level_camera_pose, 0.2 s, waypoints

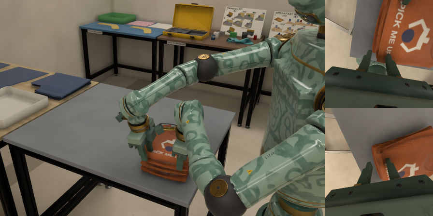R -36 597 822, 19 97 16, 36 -22 91, 37. L 81 598 779, -3 98 19, 35 -17 92, 36. Base. Camera 686, 1 45 89, 100 -3 0
R491649456519597516536478591037 L520650445497598519535483592036 B500500500

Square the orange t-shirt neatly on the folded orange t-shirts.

R491647456 L520647445496598519535483592036
